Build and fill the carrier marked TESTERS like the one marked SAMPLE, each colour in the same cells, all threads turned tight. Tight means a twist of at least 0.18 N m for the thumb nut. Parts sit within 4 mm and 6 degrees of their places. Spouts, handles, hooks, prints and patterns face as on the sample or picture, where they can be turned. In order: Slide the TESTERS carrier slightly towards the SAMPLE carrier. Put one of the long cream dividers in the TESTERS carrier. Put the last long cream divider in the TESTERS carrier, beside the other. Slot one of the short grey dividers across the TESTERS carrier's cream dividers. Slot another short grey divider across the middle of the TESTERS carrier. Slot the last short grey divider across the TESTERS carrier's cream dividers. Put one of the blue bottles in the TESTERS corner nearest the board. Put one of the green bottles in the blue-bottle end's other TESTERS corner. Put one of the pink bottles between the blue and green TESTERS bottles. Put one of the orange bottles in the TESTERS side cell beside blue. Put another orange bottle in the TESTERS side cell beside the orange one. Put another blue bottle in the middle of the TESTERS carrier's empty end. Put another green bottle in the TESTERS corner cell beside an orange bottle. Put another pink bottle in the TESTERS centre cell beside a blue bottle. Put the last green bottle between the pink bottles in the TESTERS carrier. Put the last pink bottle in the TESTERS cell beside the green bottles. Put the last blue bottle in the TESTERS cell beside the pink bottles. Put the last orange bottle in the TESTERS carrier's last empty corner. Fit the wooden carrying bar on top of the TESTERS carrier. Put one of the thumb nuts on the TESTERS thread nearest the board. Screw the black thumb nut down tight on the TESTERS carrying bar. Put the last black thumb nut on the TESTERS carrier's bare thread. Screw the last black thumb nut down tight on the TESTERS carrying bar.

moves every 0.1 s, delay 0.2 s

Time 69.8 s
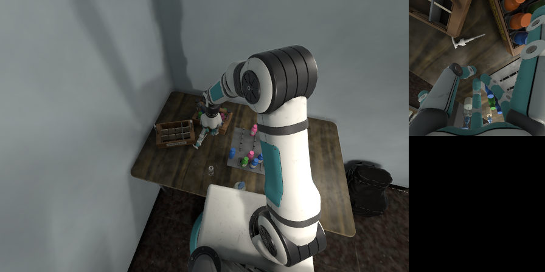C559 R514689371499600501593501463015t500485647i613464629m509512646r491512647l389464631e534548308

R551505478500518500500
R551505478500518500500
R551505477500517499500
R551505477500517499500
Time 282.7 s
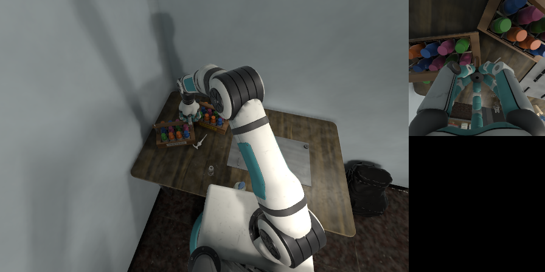C559 R481689394500600500563500422026t500480647i519494647m512517647r487518646l481494646e518567319

Rt500493500i506498500m504505500r496505500l494498500
Ri505498500m503504500r497504500l494498500
Rt500497500m502502500r498502500l496498500
Rr500499500
R502498498
R502498498500495500500
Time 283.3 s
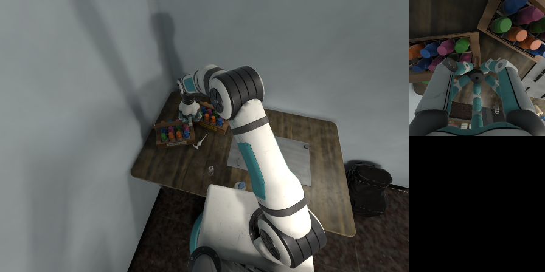C559 R481689394500600500563500422037t500474647i524492646m515521647r484522646l476492646e518567319

R502498499500476500500
R501498499500457500500
R501499499500448500500
R501499499500446500500
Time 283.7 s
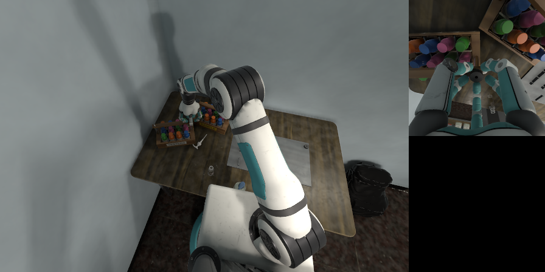C559 R481689393500600500579500439035t500475647i524492647m515521647r485520646l476492646e519567319

R501499499500446500500
R500498499500446500500
R500498499500446500500
R501499499500446500500
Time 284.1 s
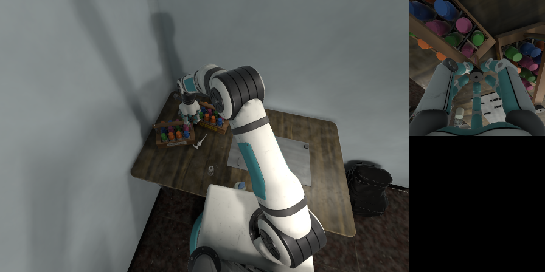C559 R481689393501600500599499514035t500475647i524492647m515521647r485520646l475492646e519567319

R501499498500446500500
R501499498500446500500
R501498499500446500500
R501499499499446500500
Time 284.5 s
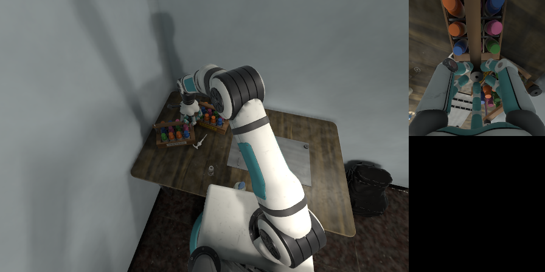C559 R481689393500600501559499580035t500475647i524492647m515521647r485520646l475492646e519567319

R501499499499446500500
R501499499500446500500
R501498499500446500500
R500498499500446500500
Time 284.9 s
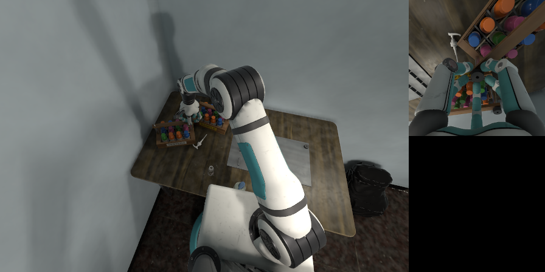C559 R481689393500600500484500599035t500475647i524492647m515521647r485520646l475492646e519567319

R500499499500446500500
R501499499500446500500
R501499499500446500500
R501499499500447500500
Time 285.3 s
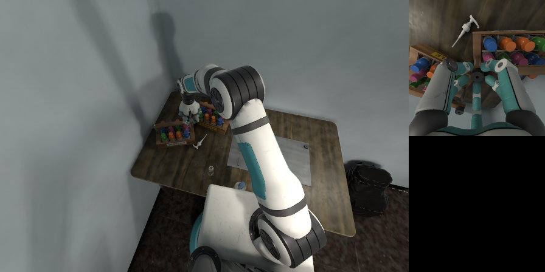C559 R481689393500600500418500557035t500475647i524492647m515521647r485520646l475492646e519567319

R501499499500447500500
R501499498500446500500
R501499498500446500500
R500498499500446500500
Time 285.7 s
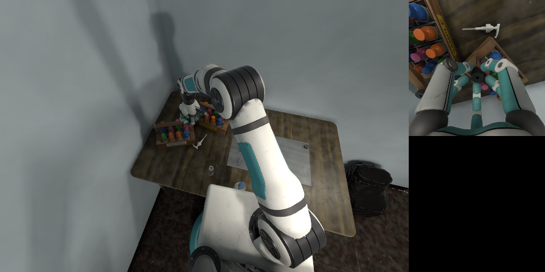C559 R481689394500600500402500482035t500475647i524492647m515521647r485520646l475492646e519567319

R500498499500446500500
R501499499500446500500
R501499499500446500500
R501499499500446500500
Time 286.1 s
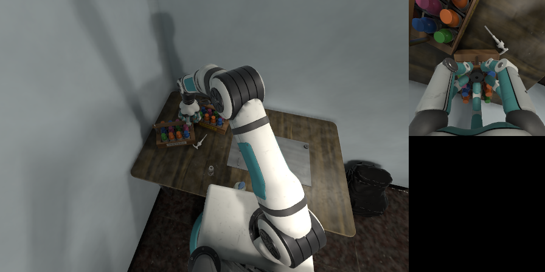C559 R481689393500600500444500417035t500475647i524492647m515521647r485520646l475492646e519567319

R501499499500447500500
R501499499500462501500
R501498499500483501500
hold
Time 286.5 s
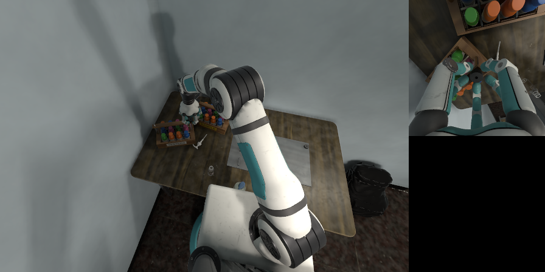C559 R481689393501600500518500402035t500475647i524492647m515521647r485520646l475492646e519567319

hold
Rt500501500
Rt500505500i496501500m498497500r502497500l503501500
Rt500506500i495501500m497496500r503497500l504501500
Rt500506500m497496500r503497500
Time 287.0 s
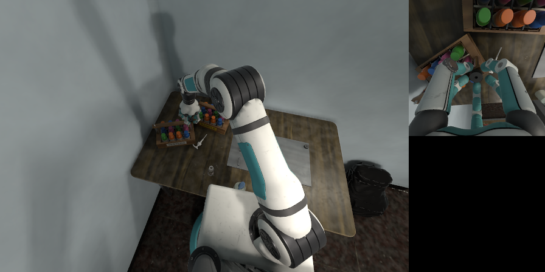C559 R481689394500600500525500403035t500475647i524492647m515521647r485520646l476492646e519567319

Rt500506500i495502500m497496500r503496500l504502500
Rt500501500i495502500m497496500l504502500
Ri495502500m497496500r503496500l504502500
Ri497501500r500500499l499500500
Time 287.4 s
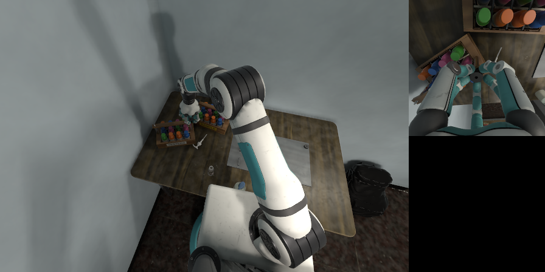C559 R481689394500600500525500403025t500481647i519493647m512517647r488517646l479493646e519567319

Rt500508497i494502497m497495497r504495497l506502497
Rt500513494i488504492m493490493r508489493l513504493
Rt500514493i486505491m491488491r509487492l516505491
R500500498t500511495i488504493m493490493r508489493l513504493
Ri488503494
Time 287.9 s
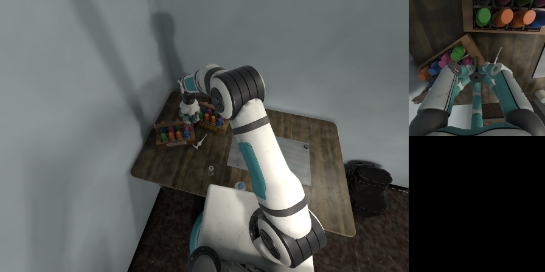C559 R481689394500600500525500403021t500482647i516495646m511514646r489516646l481494646e519567319

R501500498500515500500i488503493m492490493
R501500498500537500500t500512494i486503492m491489492r508487492l514505492
R501500498500551500500t500514493i484504491m489488491r509485491l516506491
R501500498500554500500t500514492i483505490m488487490r510485490l517506490
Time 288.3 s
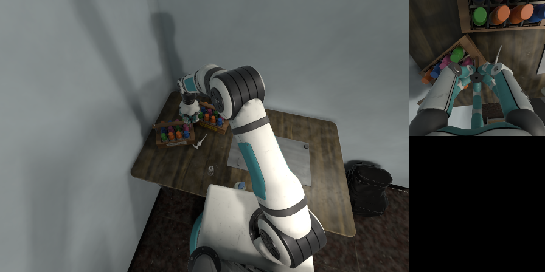C559 R481689394500600500510500400021t500482647i516495646m511514646r489516646l481494646e519567319

R501500498500554500500
R500500499500554500500
R500500499500555500500r510484490
R501500499500555500500
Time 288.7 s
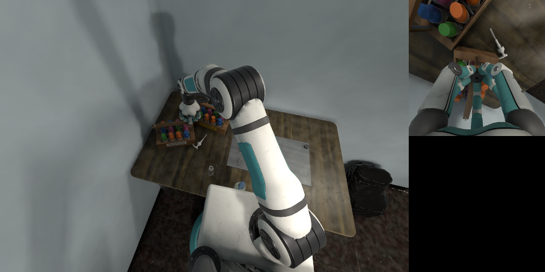C559 R481689393500600500429500430020t500483647i516495646m511514646r489516646l482494646e519567319

R501500499500554500500
R501500499500554500500
R501500499500554500500
R501500500500555500500
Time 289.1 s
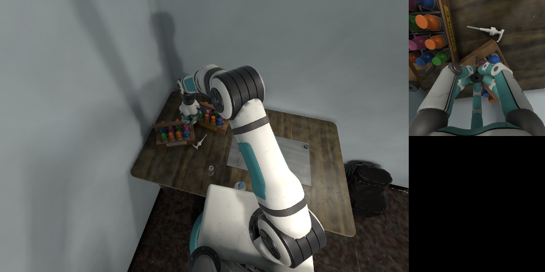C559 R481689393500600500400500492020t500483647i516495646m511514646r489516646l482494646e519567319

R501500500500555500500
R501500500501554500500
R502500500501554500500
R502500500500555500500
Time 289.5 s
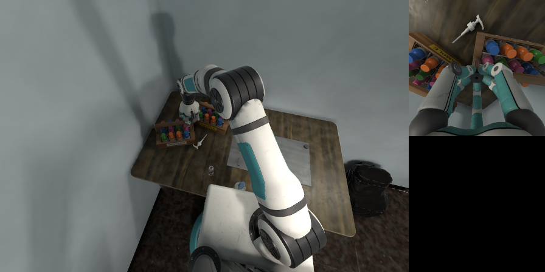C559 R481690393500600500425500566020t500483647i516495646m511514646r489516646l482494646e519567319

R502500500500555500500
R502500499501554500500
R502500499501554500500i483504490m487487490r509484490l516506491
R503500499500554500500
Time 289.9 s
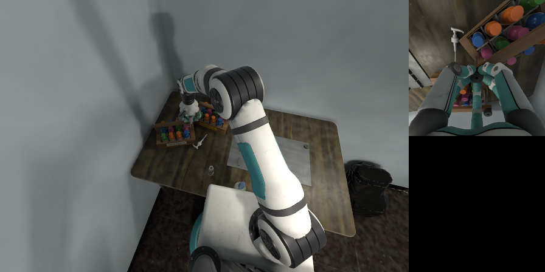C559 R481690393500600500504500600020t500483647i516495646m511514646r490516646l482494646e519567319

R503500499500555500500
R503500499500555500500
R503500499500554500500
R503500498500554500500
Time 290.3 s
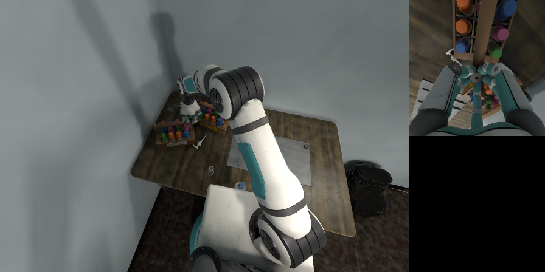C559 R481690394500600500568500574020t500483647i516495646m511514646r489516646l482494646e519567319

R503500498500555500500
R502500498500555500500i483504490m486488490
R502500498500554500500
R502500498500554500500
